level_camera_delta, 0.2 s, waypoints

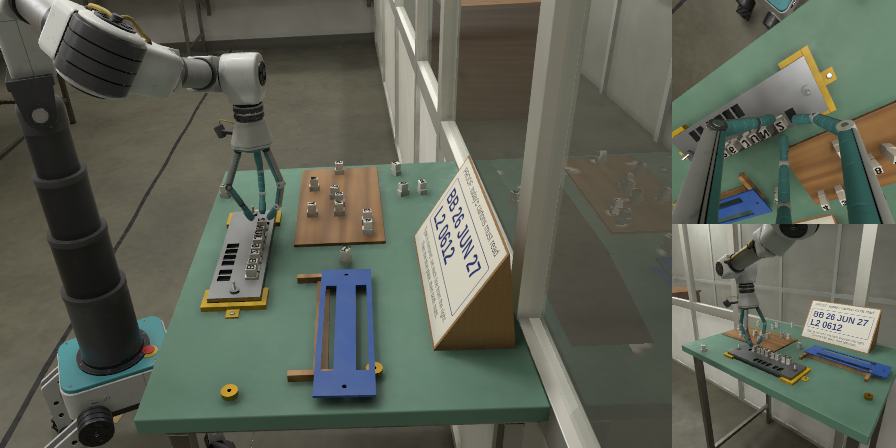R -190 625 1135, 1 100 -9, 87 4 49, 30, tips 0 -21 200, 18 10 199, -19 11 200. Base. Camera 680, -3 50 86, 100 5 0

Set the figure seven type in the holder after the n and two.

R486487527502505500501t500500500i501500500m500500500 B500500500
